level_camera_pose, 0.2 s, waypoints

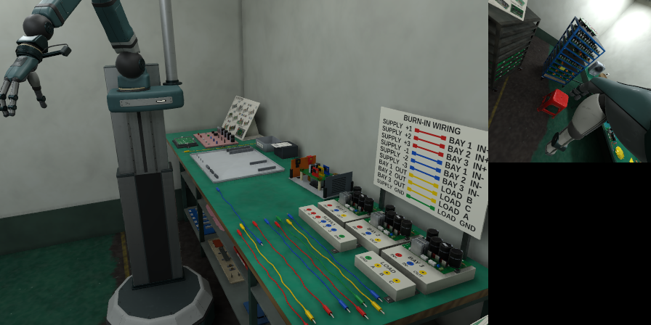R -595 168 983, -1 100 -2, -23 -2 -97, 96, tips 15 -12 123, 21 105 124, 4 106 125. Base. Camera 1527, -1 33 94, 100 3 0
R351542496499600498477498403096t500500500i500500500m500500500 B500500500

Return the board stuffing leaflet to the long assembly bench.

Rt499500500 B502500500
